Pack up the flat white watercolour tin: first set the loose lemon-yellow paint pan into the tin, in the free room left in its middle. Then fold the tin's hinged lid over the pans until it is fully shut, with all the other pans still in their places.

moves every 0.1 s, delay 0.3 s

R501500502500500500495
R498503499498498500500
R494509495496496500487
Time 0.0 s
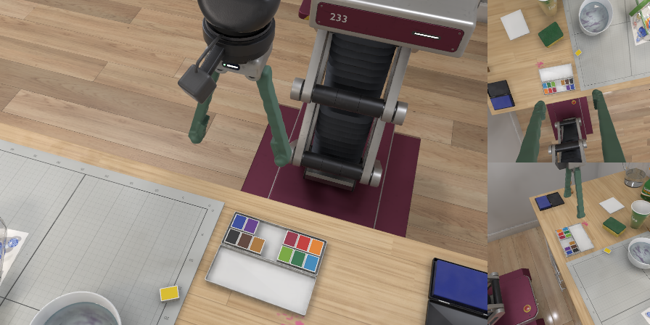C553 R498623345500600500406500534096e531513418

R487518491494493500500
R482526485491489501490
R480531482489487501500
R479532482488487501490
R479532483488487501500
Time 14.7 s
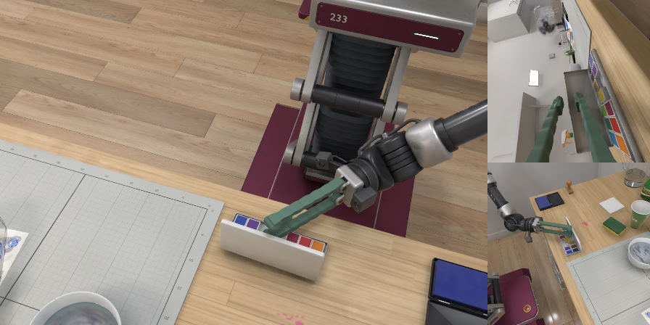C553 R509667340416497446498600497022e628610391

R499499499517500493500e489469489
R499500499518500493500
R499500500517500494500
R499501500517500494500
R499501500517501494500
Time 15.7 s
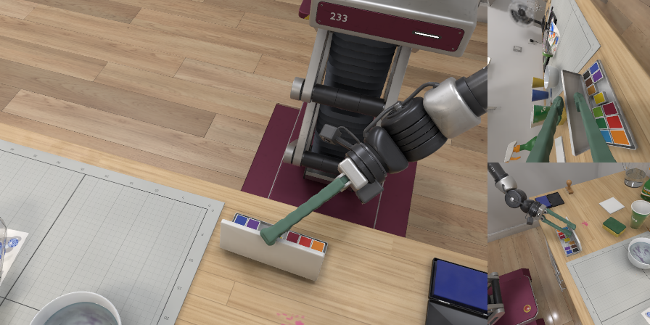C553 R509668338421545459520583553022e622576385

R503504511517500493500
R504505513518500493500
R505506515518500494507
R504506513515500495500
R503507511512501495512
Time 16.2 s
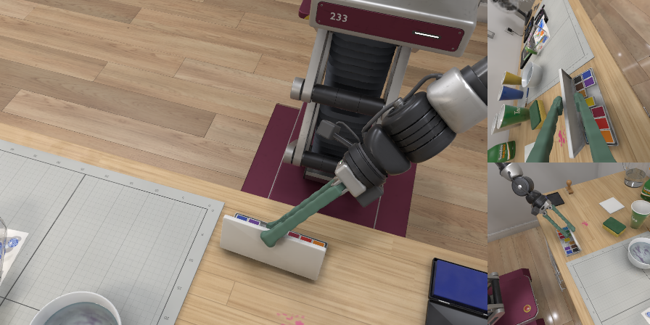C553 R510671341428566477529558576022e617566385

R502508508509501496500
R502509507505500498500
R502510506504500499500
R502509506504500498500
R502506507506500497500
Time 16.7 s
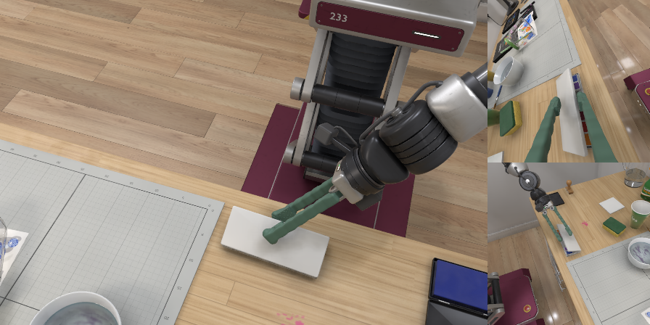C553 R511675346435576495534535587034e616567384

R504502510507500497494
R504501512508500497500
R504501512508500497496
R502503508507500497500
R501504504505500498500
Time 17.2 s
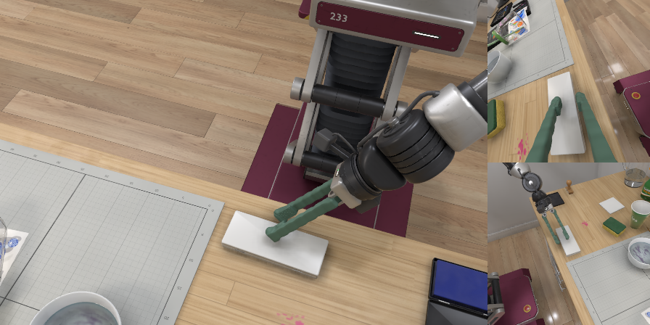C553 R513679350438578503535524591028e615570383

hold
hold
R501494502500500500503
R501484503500500500526
R502472506
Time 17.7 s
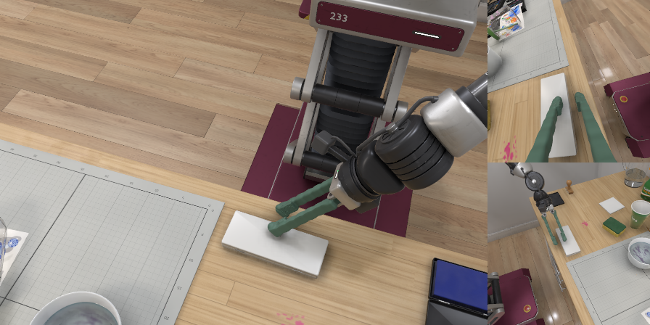C553 R514680352441580510535515592026e613571382

R504465510500500500540
R505460513500500500531
R505461514500501500530
R504469512
R503480508
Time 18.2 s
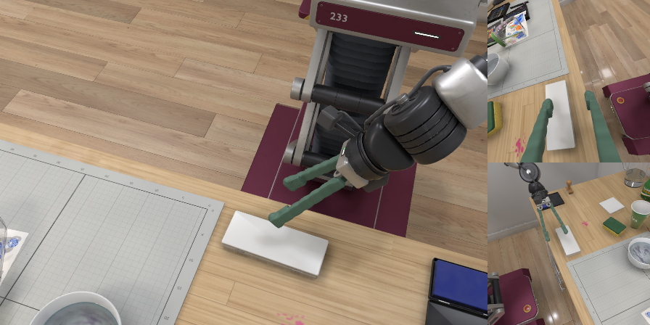C553 R515668355441580510535515593079e616562385

R501489505
hold
hold
hold
hold
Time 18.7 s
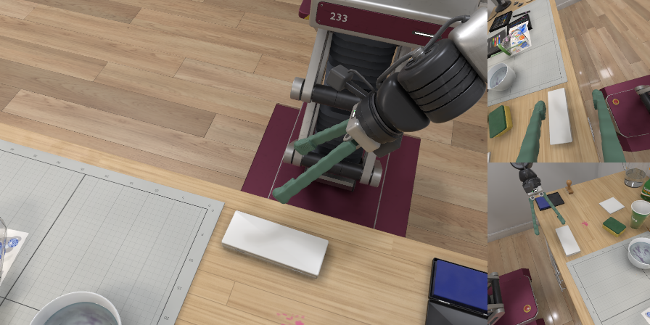C553 R517656359441580510536514592096e619550392

hold
hold
hold
hold
hold
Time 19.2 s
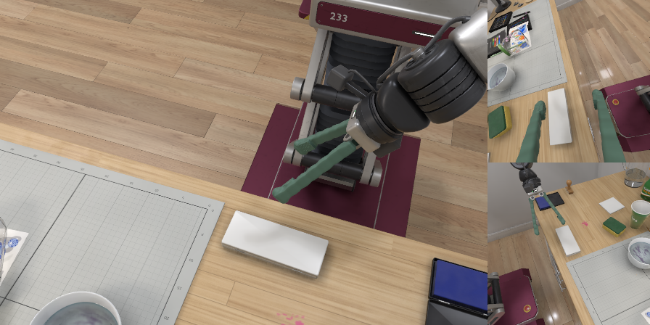C553 R517656359441580511536514592096e619551392

hold
hold
hold
hold
hold
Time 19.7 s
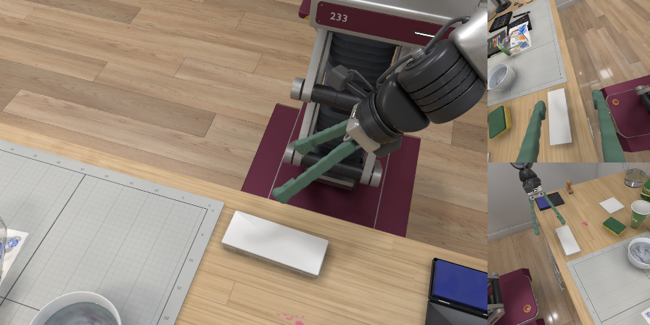C553 R517656359441580511536514592096e619551392

done
